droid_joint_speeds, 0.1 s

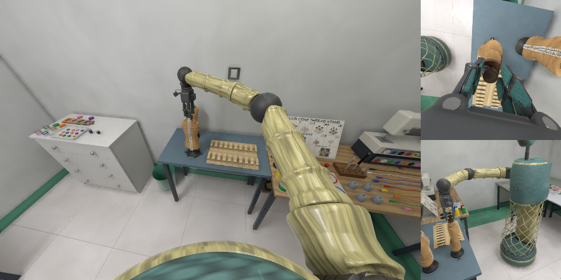R joints 96 14 88 55 96 93 159, 967 -24 368, 0 1 -100, 88 -47 0, 36. Torso joints 723. Base. Head -10 40. Camera 134 -15 823, 75 -14 -64, -18 -98 0

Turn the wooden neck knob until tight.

[0.01, 0.00, 0.00, -0.01, 0.00, 0.01, -0.18, 0.68, 0.000, 0.000, 0.000, 0.00, 0.00, 0.00]
